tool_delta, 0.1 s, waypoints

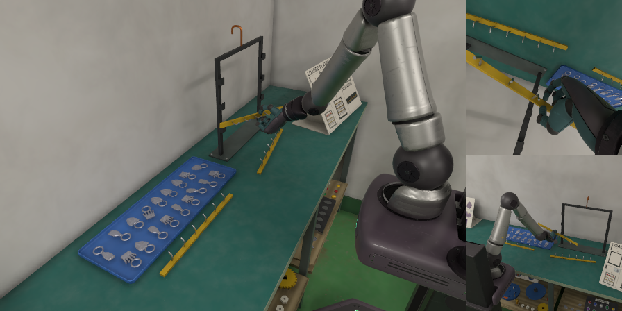R 77 494 1042, -75 -5 66, -15 98 -9, 3, tips 18 34 107, 20 60 108, 7 45 63, -10 43 55, -22 42 51. Base. Camera 1496, -1 54 84, 100 1 0

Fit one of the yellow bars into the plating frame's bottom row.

R566495555492473487497t501517490i501485490m500500499r500500500l501498502 B500500500
